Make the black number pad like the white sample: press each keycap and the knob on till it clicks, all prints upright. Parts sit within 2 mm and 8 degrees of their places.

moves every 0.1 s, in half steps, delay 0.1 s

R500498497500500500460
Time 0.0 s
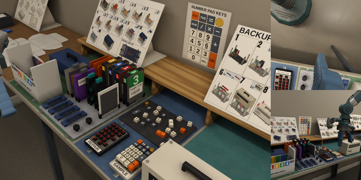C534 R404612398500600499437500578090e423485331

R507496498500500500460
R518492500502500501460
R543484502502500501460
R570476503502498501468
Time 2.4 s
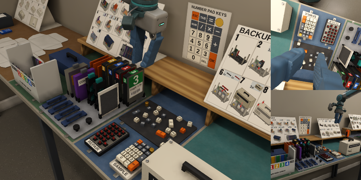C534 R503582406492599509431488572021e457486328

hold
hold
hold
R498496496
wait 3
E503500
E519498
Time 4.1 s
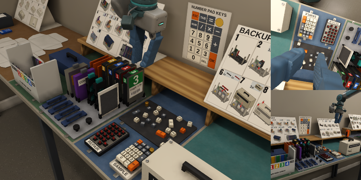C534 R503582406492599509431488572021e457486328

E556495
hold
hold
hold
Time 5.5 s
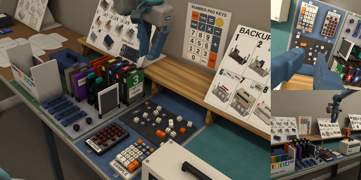C534 R510583421492599508431488572021e464486344

hold
hold
hold
hold
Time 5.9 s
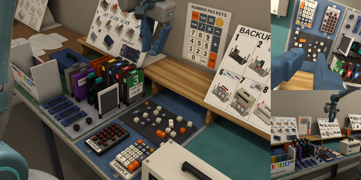C534 R510582422492599509431488572021e464486344

hold
hold
hold
R500498497
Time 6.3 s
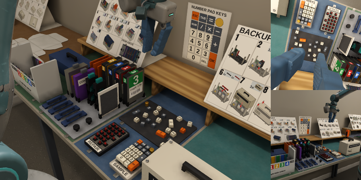C534 R510582423492599509431488572021e464486345

R500506497e504510504
R500516497e504522504
R497528497e503534503
R499536499e503542503
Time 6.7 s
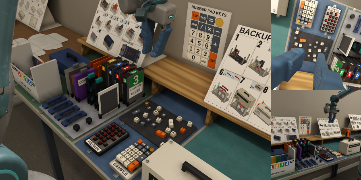C534 R510585423492599508431488572021e464490345

R500546497e504546504
R500554497e506548506
R500550497e504548504
R499546499e504548504
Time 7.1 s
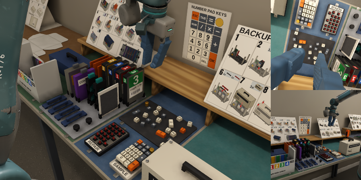C534 R510595423492599508431488572021e465499345

R499538499e501546501
R499540496e503546503
R500540497e503546503
R500544497e504546504
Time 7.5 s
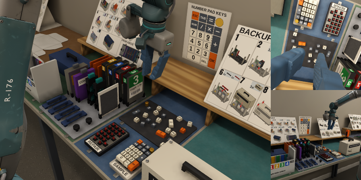C534 R510604423492599508431488572021e465508345

R499540499e503546503
R497540497e503546503
R500540497e503546503
R500540497e503546503
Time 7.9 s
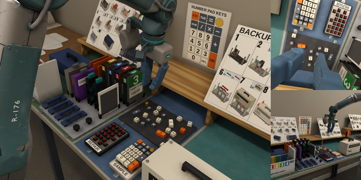C534 R510614423492599509431488572021e465517345

R500542497e503546503
R499542499e503546503
R499542499e503546503
R500540497e503546503
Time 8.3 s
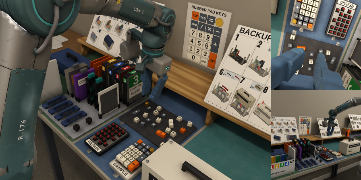C534 R510623423492599509431488572021e465526345

R499540496e503546503
R500540497e503546503
R499538499e503546503
R499532499e500544500
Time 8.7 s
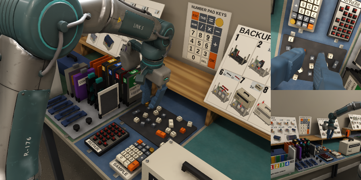C534 R510632423492599509431488572021e465535345

R500520497e500534500
R500508497e501518501
hold
hold
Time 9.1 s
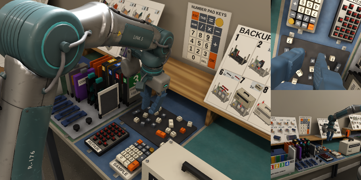C534 R510635423492599509431488572021e464540345

R507508501
R518518504500498500500
R536532509500496500500
R548542514500496500500
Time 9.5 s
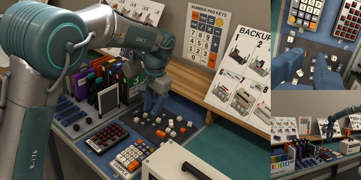C534 R514639424492599508430488571021e467542348

R557552517500494500500
R561554519501494499500
R562554518501494499500
R562552519501494499500
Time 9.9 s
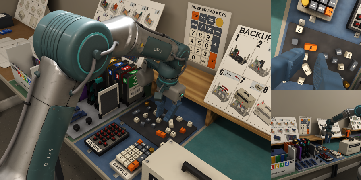C534 R526650428491599508428488568021e477549356

R563552518500494500500
R561550517500494500500
R557548516501494499500
R550542515502496499500
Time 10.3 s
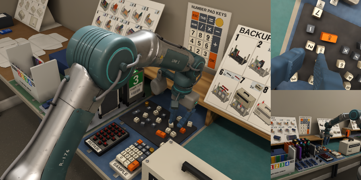C534 R539661433490599507425488565021e487559363

R533532511
R519524505502498499500
hold
R500502497
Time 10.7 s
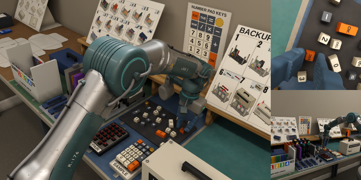C534 R544667434490599508424487563021e492564366

R499498498
hold
hold
R497502500
R497506503
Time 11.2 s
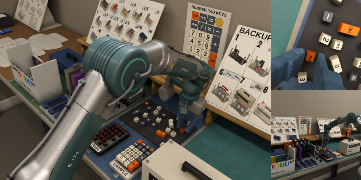C534 R544667434490599508424487563021e492564366

R497510503
R497510500
R496508498
R499508498
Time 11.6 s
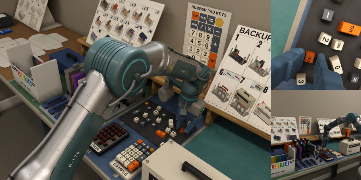C534 R544669435490599508424488563021e492565367

R499508498
R500510497
R499510498
R499510498
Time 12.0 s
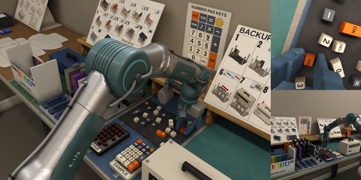C534 R544671435490599508424487563021e492566367

R499498498
hold
hold
hold
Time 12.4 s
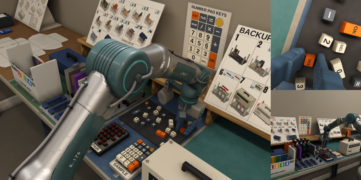C534 R544671435490599508424488563021e492566367

hold
hold
R502496496
R505496493500500500488
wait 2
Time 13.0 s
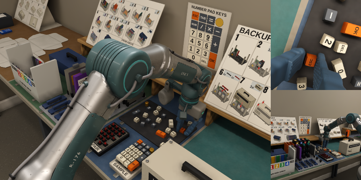C534 R544671434490599508424488563021e493566367

hold
hold
hold
hold
hold
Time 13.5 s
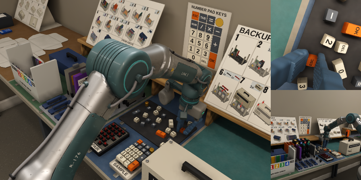C534 R544671434490599508424488563014e493566367

R499492498
R499468498
R496442498500498500500
R483436498500490500500
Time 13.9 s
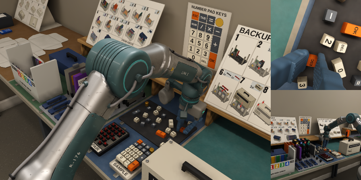C534 R544668434490599508424488563014e491564365

R463452499500478500500
R428474503500456500500
R400490504500438503500
R380496505499428503500
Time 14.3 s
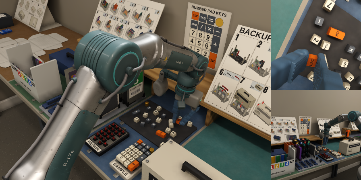C534 R534659435489599506411488545014e484558364

R375498503500424504500
R374498502499422504500
R375498502499422504500
R376496503498422504500
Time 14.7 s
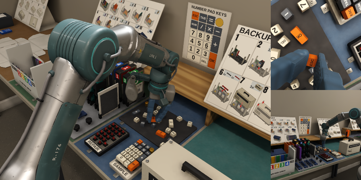C534 R509660436486599499401486492014e472553365

R376498501499424504500
R385502501499428504500
R401506501498438504500
R431508502498456503500
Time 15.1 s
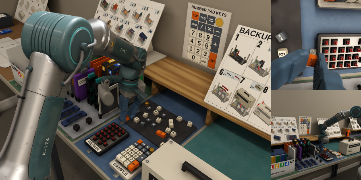C534 R485660436487599490419484443014e461550366

R463508499500476503500
R486506498500490503500
hold
hold
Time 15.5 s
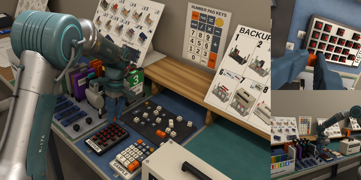C534 R477662437487598488430482431014e460550368

hold
R500498494
R501502493500502500500
R501510493
R501514496
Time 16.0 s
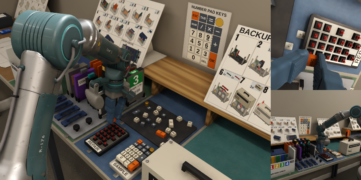C534 R478663436487598488429482432014e460550368

R500512497
R500506497500500500510
R500502497500500500504
hold
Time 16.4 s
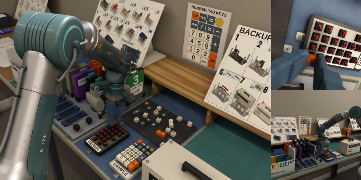C534 R478665436487598487429482432014e460551369

hold
hold
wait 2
R500484497508500491500
R500472500517500483500
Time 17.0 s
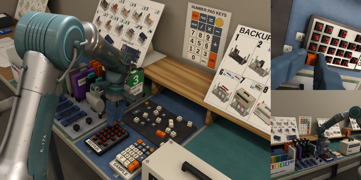C534 R478666436488598488429482432018e459550367

R507474507518500481500
R514490514513498487500
R514504511506500494500
R506508503
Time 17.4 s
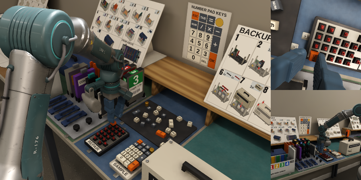C534 R480662438498600498428498430018e457547364

R500516497
R499522496
R499524496
hold
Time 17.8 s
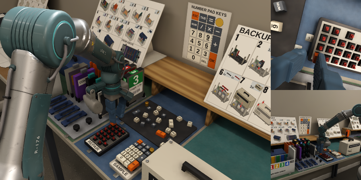C534 R480664438499600499428499431018e457547364

hold
R499502496
R501486496500502500503
R511474500500512500500
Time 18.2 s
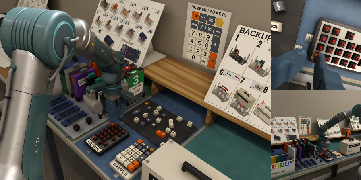C534 R480663438499600498428498431018e457547364

R527470504499526501500
R553480510499548504500
R575492515499568504500
R590498519498582506500
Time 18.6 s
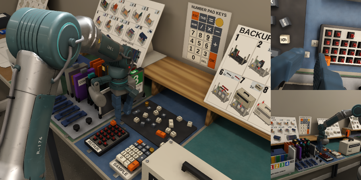C534 R490659441496600498410496457021e462549365

R594498521499586506500
R596498521500586506500
R594500522501586506500
R588510519502582504500
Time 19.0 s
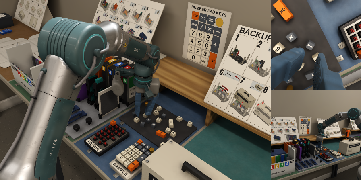C534 R509660446490600501402490517021e473557370

R578522517503572504500
R554528512503550503500
R529526506503528501500
R510514501
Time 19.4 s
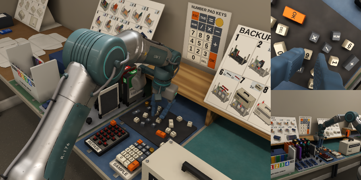C534 R521665449489599506416487552021e481563373

hold
R501498497502500499500
hold
hold
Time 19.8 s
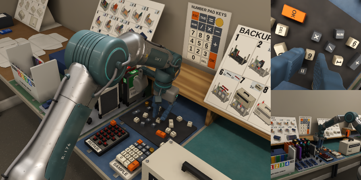C534 R522666449490599507416488553021e481563373

R500508496
R500518496
R500524496
R501522497
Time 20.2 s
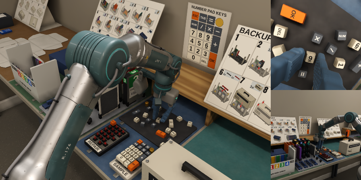C534 R522669449490599507416488553021e482564373

hold
R502504496500500500487
hold
hold
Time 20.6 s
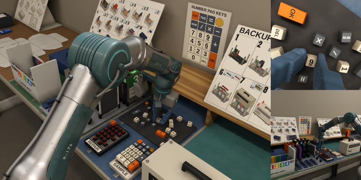C534 R522671449490599507416488553015e482565374

hold
R499492498
R499466498
R498440497500498500500
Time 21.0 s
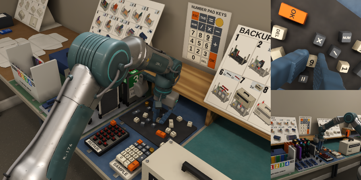C534 R522669449490599507416488553014e482564373

R493436493500486500500
R485452488500470500500
R471476482498446501500
R458490474499424503500
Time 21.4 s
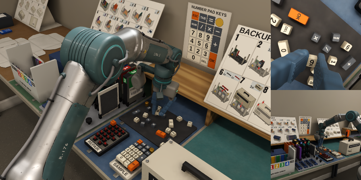C534 R519660447489599504407488535014e479560370

R450498467499408503500
R448496466500404502500
R449496466498402502500
R450496467498400502500
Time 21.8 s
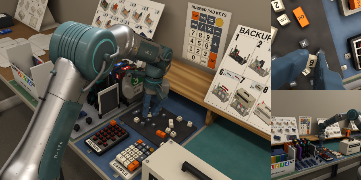C534 R509660440487599496406487469014e474556369

R450498467497400501500
R450496466499402502500
R451496466497402503500
R451496466496402501500
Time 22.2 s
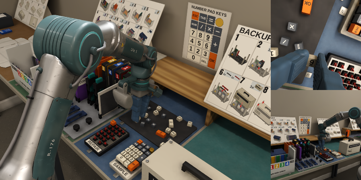C534 R499660434492599488448485416014e467552366

R453496468497402499500
R452496469498402501500
R451496469498400500500
R451498469498402500500
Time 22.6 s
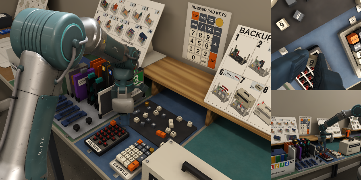C534 R489660428503599484515484403014e459547362

R454502470498408500500
R460506475498420499500
R473510483498444499500
R486510489500468500500
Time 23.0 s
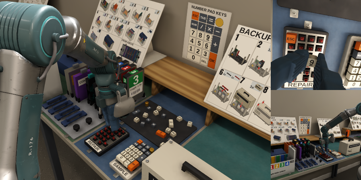C534 R481661423512598487565482426014e453543357

R495506493
hold
hold
R499496499500500500500
R500496497
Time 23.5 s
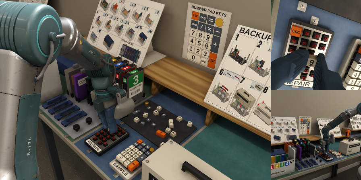C534 R480662422512598488569483430014e453543357

R503500497
R504504496
R504510496
R501514496
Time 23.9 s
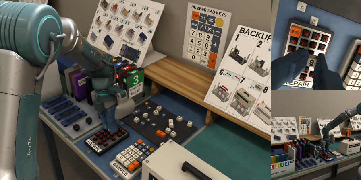C534 R481663422512598488569483430014e453543358

R500512497
R499506499500500500510
R500500497500500500503
hold
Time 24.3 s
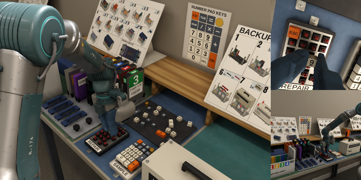C534 R481666422512598487569482430014e453544359

hold
hold
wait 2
R500484500509500508500
R499474501517500514500
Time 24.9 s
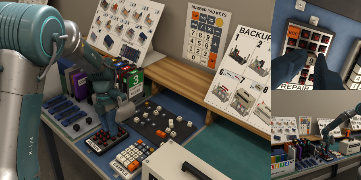C534 R481665422512599488569483430017e454543358

R493478507518500516500
R484494513513500513500
R486504511
R493508504503500503500
